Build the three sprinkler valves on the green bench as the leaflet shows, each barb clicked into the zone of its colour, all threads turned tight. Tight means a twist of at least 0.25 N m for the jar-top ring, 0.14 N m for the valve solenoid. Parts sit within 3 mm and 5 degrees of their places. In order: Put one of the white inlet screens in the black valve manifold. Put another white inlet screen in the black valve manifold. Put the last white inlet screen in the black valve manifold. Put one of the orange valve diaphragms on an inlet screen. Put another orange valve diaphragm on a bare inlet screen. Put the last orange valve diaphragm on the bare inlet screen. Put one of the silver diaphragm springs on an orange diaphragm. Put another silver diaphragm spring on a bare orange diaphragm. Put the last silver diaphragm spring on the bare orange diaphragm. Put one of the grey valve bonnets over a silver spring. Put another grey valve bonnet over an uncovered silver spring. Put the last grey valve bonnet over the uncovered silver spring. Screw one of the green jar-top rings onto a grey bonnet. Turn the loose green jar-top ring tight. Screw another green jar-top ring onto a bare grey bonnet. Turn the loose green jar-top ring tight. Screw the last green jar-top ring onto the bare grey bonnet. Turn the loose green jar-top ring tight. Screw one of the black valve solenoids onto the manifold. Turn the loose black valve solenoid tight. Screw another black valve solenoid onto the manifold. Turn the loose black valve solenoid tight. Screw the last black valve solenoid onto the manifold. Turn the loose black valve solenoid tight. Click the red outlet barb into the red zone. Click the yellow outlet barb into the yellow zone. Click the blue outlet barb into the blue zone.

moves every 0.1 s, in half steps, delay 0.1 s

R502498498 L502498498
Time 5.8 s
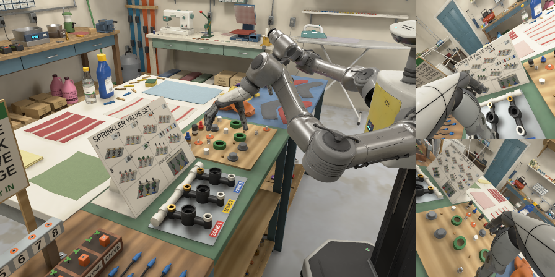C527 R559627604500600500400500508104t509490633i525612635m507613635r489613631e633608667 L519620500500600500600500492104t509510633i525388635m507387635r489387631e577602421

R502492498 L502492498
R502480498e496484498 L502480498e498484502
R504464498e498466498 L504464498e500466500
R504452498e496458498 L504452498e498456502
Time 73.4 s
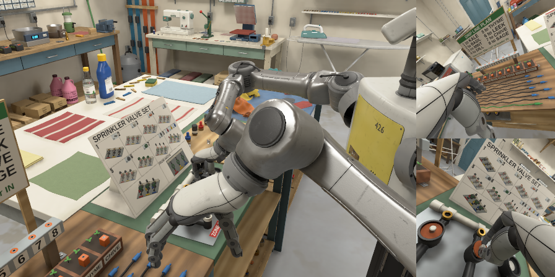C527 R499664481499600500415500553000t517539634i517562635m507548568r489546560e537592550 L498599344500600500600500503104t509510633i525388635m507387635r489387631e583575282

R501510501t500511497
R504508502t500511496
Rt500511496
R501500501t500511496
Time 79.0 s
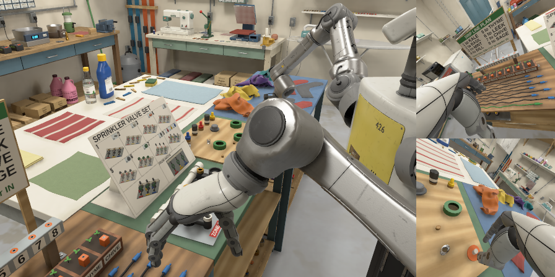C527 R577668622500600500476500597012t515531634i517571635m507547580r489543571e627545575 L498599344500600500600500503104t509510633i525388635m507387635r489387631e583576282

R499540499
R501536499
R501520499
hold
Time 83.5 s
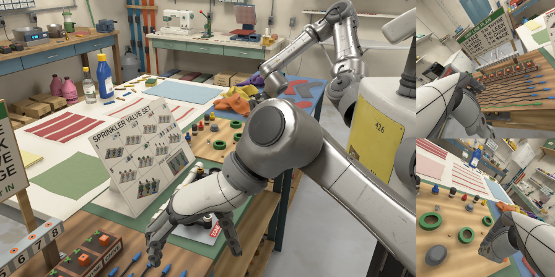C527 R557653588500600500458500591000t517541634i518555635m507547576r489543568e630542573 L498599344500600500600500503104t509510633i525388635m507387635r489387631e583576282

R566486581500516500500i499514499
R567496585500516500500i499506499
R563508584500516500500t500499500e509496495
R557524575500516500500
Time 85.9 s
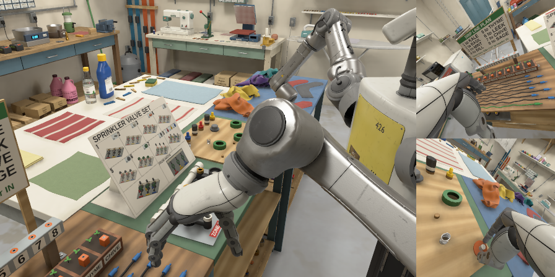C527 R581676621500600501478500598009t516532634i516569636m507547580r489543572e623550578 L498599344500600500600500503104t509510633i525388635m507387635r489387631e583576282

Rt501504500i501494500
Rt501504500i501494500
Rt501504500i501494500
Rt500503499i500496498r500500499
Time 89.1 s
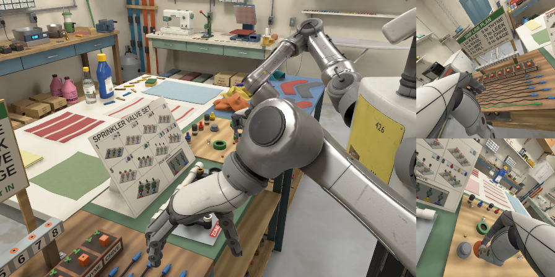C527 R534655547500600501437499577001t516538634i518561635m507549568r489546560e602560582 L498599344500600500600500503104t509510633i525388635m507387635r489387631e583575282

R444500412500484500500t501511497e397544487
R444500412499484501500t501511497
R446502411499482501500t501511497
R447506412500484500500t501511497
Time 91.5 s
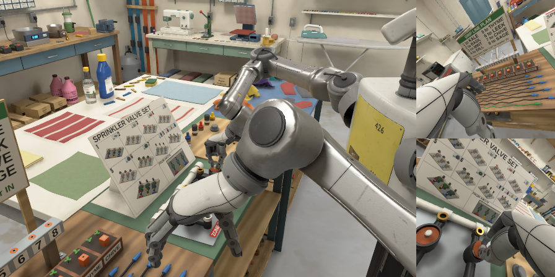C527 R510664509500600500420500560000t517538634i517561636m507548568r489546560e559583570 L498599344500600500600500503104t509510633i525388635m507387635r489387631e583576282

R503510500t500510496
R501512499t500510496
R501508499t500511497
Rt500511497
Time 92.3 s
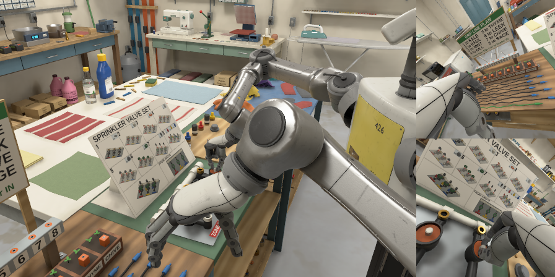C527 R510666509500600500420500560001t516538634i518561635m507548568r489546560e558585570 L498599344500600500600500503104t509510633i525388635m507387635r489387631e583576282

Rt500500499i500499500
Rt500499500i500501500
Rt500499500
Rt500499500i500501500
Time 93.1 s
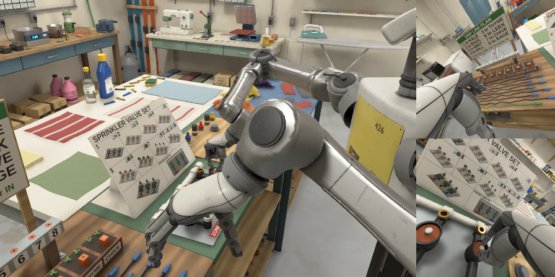C527 R510666509500600500420500560007t516534634i517565636m507548568r489546561e558585570 L498599344500600500600500503104t509510633i525388635m507387635r489387631e583576282

Rt500499500m499499505r500499506
R501484501m499499508r500499506
R500458506t500499501m500500506r500499505
R492440524500504500500
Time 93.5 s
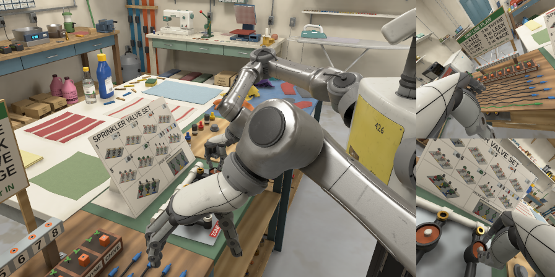C527 R510664509500600500420500560009t516532634i517569636m507547576r489544569e559584570 L498599344500600500600500503104t509510633i525388635m507387635r489387631e583576282

R480434552500510500500
R471444574500516500500t500498500i500502500m500500501
R466464590500518500500m500500501
R462482597500518500500
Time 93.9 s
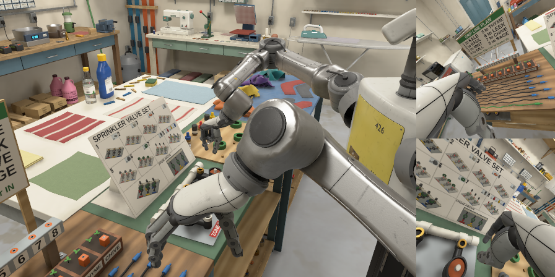C527 R504652522500600500426500567011t515531635i517570636m507547580r489544571e567575574 L498599344500600500600500503104t509510633i525388635m507387635r489387631e583575282

R460492598500520500500
R460496598501520501500e521488508
R460498598501520501500
R460500598501520501500
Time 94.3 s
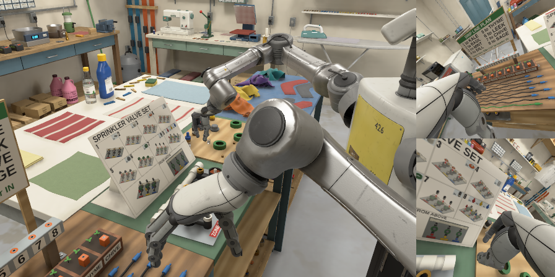C527 R495650544500600500436500577013t515530634i517571636m507547580r489544571e574571577 L498599344500600500600500503104t509510633i525388635m507387635r489387631e583576282

R460504598501520501500
R463512592501518501500
R467524584501516501500
R473538567501514501500
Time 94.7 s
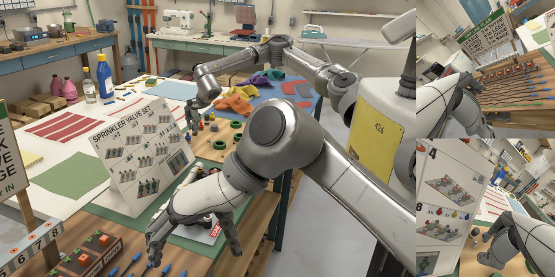C527 R486652565501600500448501586013t515530634i517571636m507547580r489544571e575573578 L498599344500600500600500503104t509510633i525388635m506387635r489387631e583576282

R482550548501510501500
R491554528501506501500
R497554511
R500542503501502501500
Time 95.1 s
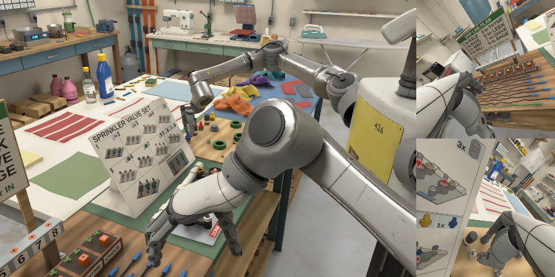C527 R482663575501600500454501589013t515530634i517571636m507547580r489544571e572578577 L498599344500600500600500503104t509510633i525388635m507387635r489387631e583576282

hold
R503502497501500501500
hold
hold
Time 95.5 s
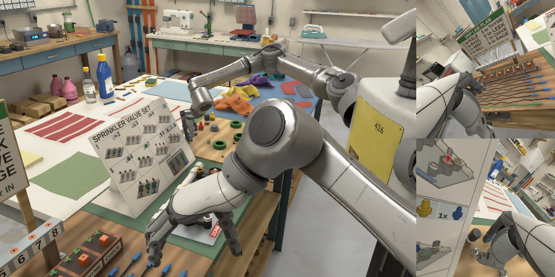C527 R482667575500600500455500589013t515530634i517571636m507547580r489544571e570581577 L498599344500600500600500503104t509510633i525388635m507387635r489387631e583576282

hold
hold
R500496497
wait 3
R504516499
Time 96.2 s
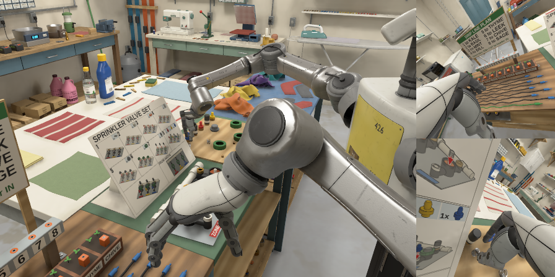C527 R482667574500600500455500589013t515530634i517571636m507547580r489544571e570581576 L498599344500600500600500503104t509510633i525388635m507387635r489387631e583576282

R504534499499500501500
R503540500
R500534500
R503520500
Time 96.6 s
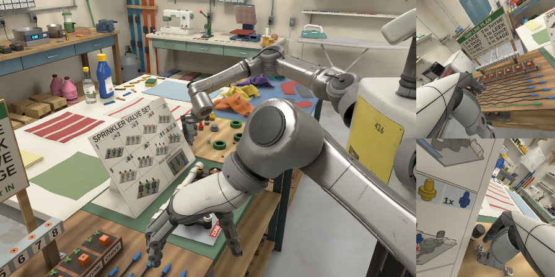C527 R482674574500600500455500589013t515530634i517571636m507547580r489544571e568585576 L498599344500600500600500503104t509510633i525388635m507387635r489387631e583576282

R503504497501500501500
hold
R501496499t501503500i500498500
Rt501506500i500494500
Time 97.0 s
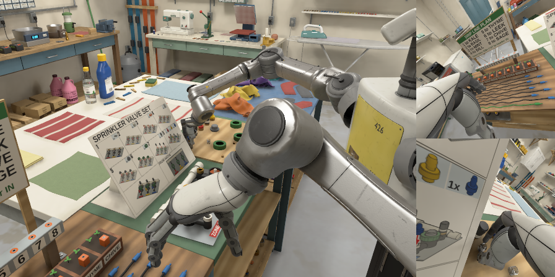C527 R482676574500600500455500589013t515530634i517571636m507547580r489544571e568585576 L498599344500600500600500503104t509510633i525388635m507387635r489387631e583576282

hold
Rt501505500i500494500
Rt501505500i501494500
Rt500503499i500496499
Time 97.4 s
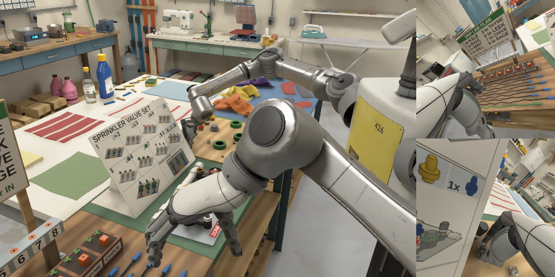C527 R482676574500600500455500589005t516535635i517566636m507547580r489544571e568585576 L498599344500600500600500503104t509510633i525388635m507387635r489387631e583576282

Rt500507498i501492497m500500498r500500499
Rt501512496i502487495m500500496r500500497
Rt501514495
Rt501515496i502487496m500500497r500500497
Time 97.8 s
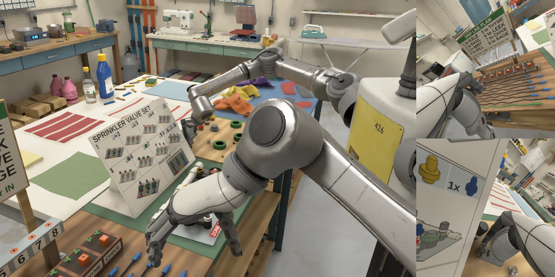C527 R482676574500600500455500589004t516536635i517564635m507547578r489544570e568585576 L498599344500600500600500503104t509510633i525388635m507387635r489387631e583576282

Rt501514496m500500497r500500497
Rt501513496m500500497r500500497
Rt501513496m500500497r500501497
R503494500t501513496m500500497r500501497
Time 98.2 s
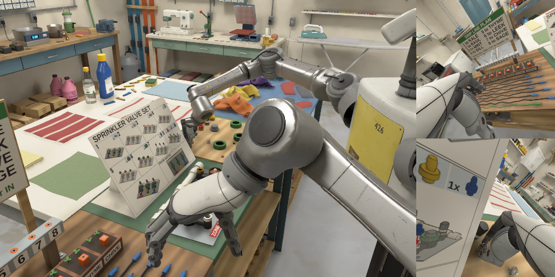C527 R482676574500600500455500589003t516536634i517564636m507548574r489544566e568585576 L498599344500600500600500503104t509510633i525388635m507387635r489387631e583576282

R503470500t501513496m500500497r500501497
R504442496t501513496m500500497r500501497
R513418490500498500500t501513496m500500497
R523408481t501513496m500500497r500501498
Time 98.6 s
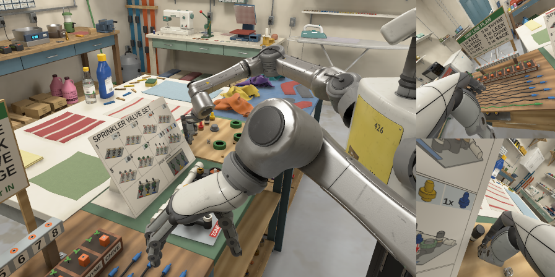C527 R482670574499600500455499589003t516536634i517564636m507548571r489545562e570582577 L498599344500600500600500503104t509510633i525388635m507387635r489387631e583576282

R543424464500494500500t501513496m500501498r500501499
R560450444499492499500t501513496
R554476424499490499500t501513496e517476503
R539492408500488497500t501513496e490490495
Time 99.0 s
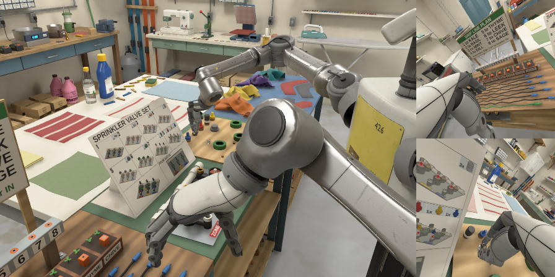C527 R491654566499600500451499587003t516537634i517564636m507549568r489546560e578573579 L498599344500600500600500503104t509510633i525388635m507387635r489387631e583576282

R523500396500488497500t501513496
R510502391499488499500t501513496
R502500391499488499500t501513496
R497498392499490499500t501513496
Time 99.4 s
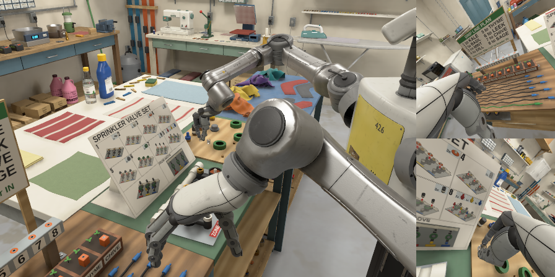C527 R496654545499600500443499582003t516537634i517564636m507549568r489547560e574573577 L498599344500600500600500503104t509510633i525388635m507387635r489387631e583576282

R496498394499490499500t501513496
R493500394500488500500t501513496
R490500394500488500500t501513496
R489498395500490500500t501513496
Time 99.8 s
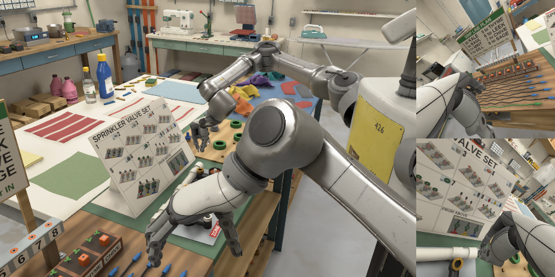C527 R495654521499600500436499577003t516537634i517564636m507549568r489547560e559578570 L498599344500600500600500503104t509510633i525388635m507387635r489387631e583575282

R490498396499490499500t501513496
R492500395499488499500t501513496
R492500395500488500500t501513496e426516427
R490498396500488500500t501513496
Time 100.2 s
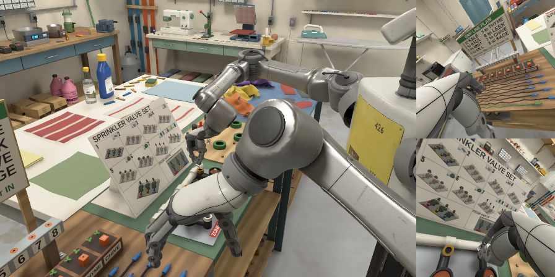C527 R492654498500600500430500572003t516537634i517564636m507549568r489547560e543584558 L498599344500600500600500503104t509510633i525388635m507387635r489387631e583575282

R490498396500490500500t500513496
R490500396499490501500t500513496
R490502396499488501500t500513496
R493506399499488501500t500513496e453504415
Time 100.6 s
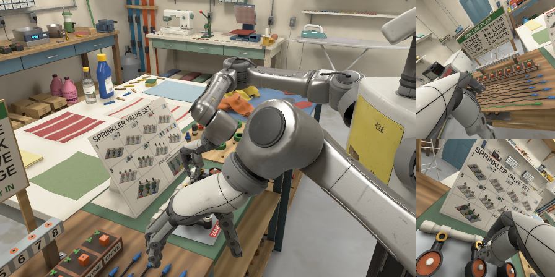C527 R490654475500600500425500566003t516537634i517564636m507549568r489547560e529586540 L498599343500600500600500503104t509510633i525388635m507387635r489387631e583575282

R494512415499492501500t500513496e461492421
R495520433500494500500t500513496
R497528462t500513496
R502536487497498500500t500513496
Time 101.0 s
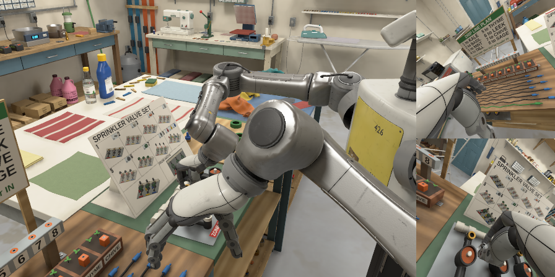C527 R488657455500600501420499561003t516537634i517564636m507549568r489547560e520587523 L498599343500600500600500503104t509510633i525388635m507387635r489387631e583576282

R503522500t500513496
Rt500513496
R501498501t500513496
Rt500513496
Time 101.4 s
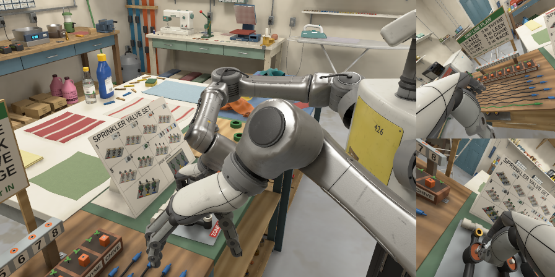C527 R488662453500600500420500560003t516537634i517564636m507549568r489547560e520590521 L498599344500600500600500503104t509510633i525388635m507387635r489387631e583576282

Rt500513496
Rt500513496
Rt500513496
R503498506t500513496
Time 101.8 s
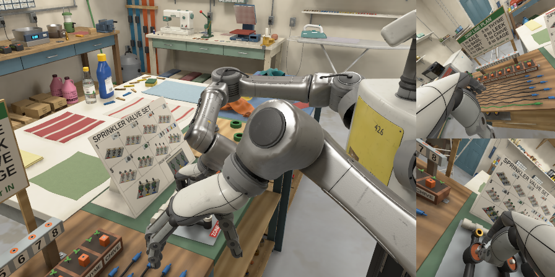C527 R487662453500600500420500560003t516537634i517564636m507549568r489547560e520590521 L498599343500600500600500503104t509510633i525388635m507387635r489387631e583576282

Rt500513496
Rt500513496
R501500501t500513496
Rt500513496i502486495
Rt500513496
